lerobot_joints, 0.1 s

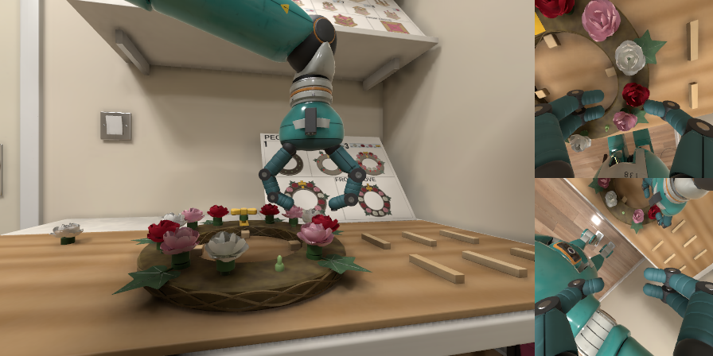R joints 158 75 -75 115 142 -106 129, 299 -143 1168, -1 1 -100, 70 -71 -1, 49, tips 0 -33 130, 12 32 131, -12 32 131. L joints 140 23 -94 77 -63 79 -32, 459 -123 937, 0 0 -100, -36 -93 0, 49, tips 0 34 130, 12 -32 131, -12 -32 131. Torso joints 384. Base. Head -9 0. Camera 184 -15 981, 99 -16 0, -16 -99 0
{"right_j1.pos": 158.0, "right_j2.pos": 74.5, "right_j3.pos": -74.8, "right_j4.pos": 114.9, "right_j5.pos": 141.7, "right_j6.pos": -105.7, "right_j7.pos": 129.2, "right_grip.pos": 38, "right_thumb_x.pos": 0.0, "right_thumb_y.pos": -33.4, "right_thumb_z.pos": 130.0, "right_index_x.pos": 11.5, "right_index_y.pos": 32.2, "right_index_z.pos": 131.2, "right_middle_x.pos": -11.5, "right_middle_y.pos": 32.2, "right_middle_z.pos": 131.4, "left_j1.pos": 140.1, "left_j2.pos": 22.8, "left_j3.pos": -94.0, "left_j4.pos": 77.2, "left_j5.pos": -62.7, "left_j6.pos": 78.8, "left_j7.pos": -32.0, "left_grip.pos": 39, "left_thumb_x.pos": 0.0, "left_thumb_y.pos": 33.6, "left_thumb_z.pos": 130.2, "left_index_x.pos": 11.5, "left_index_y.pos": -32.0, "left_index_z.pos": 130.8, "left_middle_x.pos": -11.5, "left_middle_y.pos": -32.3, "left_middle_z.pos": 131.1, "t1.pos": 384.4, "forward.pos": 0.0, "left.pos": 0.0, "turn_left.pos": 0.0, "pan.pos": -9.4, "tilt.pos": 0.0}

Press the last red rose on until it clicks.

{"right_j1.pos": 158.1, "right_j2.pos": 74.6, "right_j3.pos": -74.8, "right_j4.pos": 114.9, "right_j5.pos": 141.7, "right_j6.pos": -105.8, "right_j7.pos": 129.2, "right_grip.pos": 39, "right_thumb_x.pos": 0.0, "right_thumb_y.pos": -33.6, "right_thumb_z.pos": 129.8, "right_index_x.pos": 11.5, "right_index_y.pos": 32.4, "right_index_z.pos": 131.2, "right_middle_x.pos": -11.5, "right_middle_y.pos": 32.9, "right_middle_z.pos": 131.5, "left_j1.pos": 139.6, "left_j2.pos": 25.1, "left_j3.pos": -94.1, "left_j4.pos": 78.8, "left_j5.pos": -62.8, "left_j6.pos": 79.0, "left_j7.pos": -32.8, "left_grip.pos": 39, "left_thumb_x.pos": 0.0, "left_thumb_y.pos": 33.5, "left_thumb_z.pos": 130.3, "left_index_x.pos": 11.5, "left_index_y.pos": -32.3, "left_index_z.pos": 130.9, "left_middle_x.pos": -11.5, "left_middle_y.pos": -32.8, "left_middle_z.pos": 131.4, "t1.pos": 384.4, "forward.pos": 0.0, "left.pos": 0.1, "turn_left.pos": 0.0, "pan.pos": -9.4, "tilt.pos": 0.0}
